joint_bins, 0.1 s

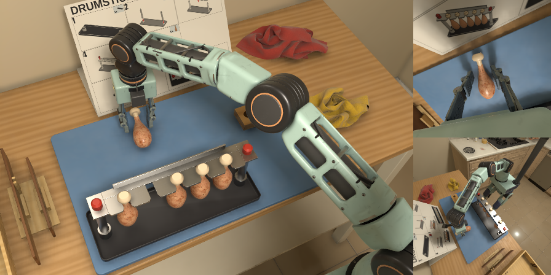R joints -16 67 25 42 -24 74 -140, 653 288 42, 0 0 -100, -12 -99 0, 49. Torso joints 337. Base. Camera -56 482 1037, 49 -28 -82, -42 -91 6

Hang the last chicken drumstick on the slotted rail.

128 129 128 126 128 129 128 47 128 128 128 128
